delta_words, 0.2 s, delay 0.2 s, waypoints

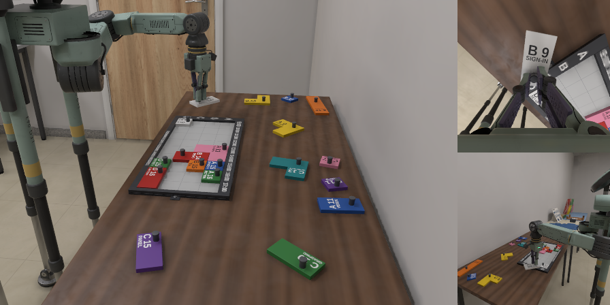R -105 433 1335, 0 100 0, 74 0 -68, 12. Base. Camera 517, 0 44 90, 100 -1 0

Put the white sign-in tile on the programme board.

R right 2 down 3 near 56 cw 29 close 12 B500500500
